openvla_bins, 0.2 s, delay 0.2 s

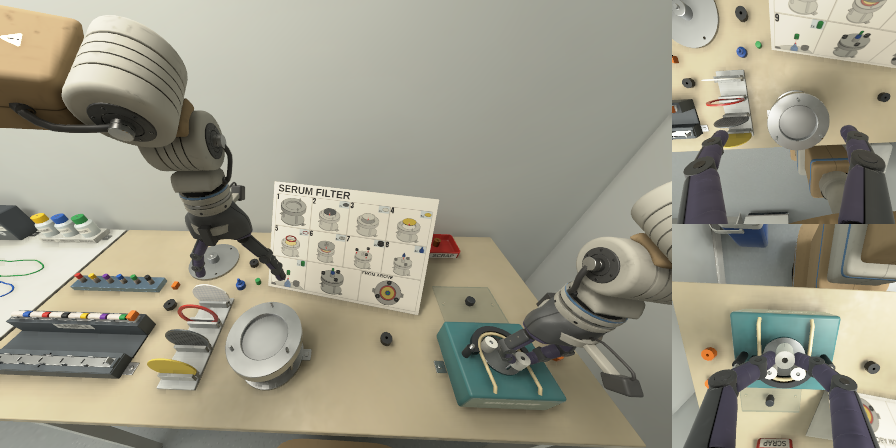R 325 233 391, 0 78 63, -100 -2 2, 16, tips 0 -16 146, 0 17 146. L -175 88 407, 0 78 63, 100 3 -3, 126, tips 0 75 146, 0 -74 147. Base. Camera 554, 0 -78 -63

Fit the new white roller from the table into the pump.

129 128 131 130 127 127 2 128 128 128 128 128 128 128 128 128 128 128 128 255 128 128 128 128 128 128 128 128 128
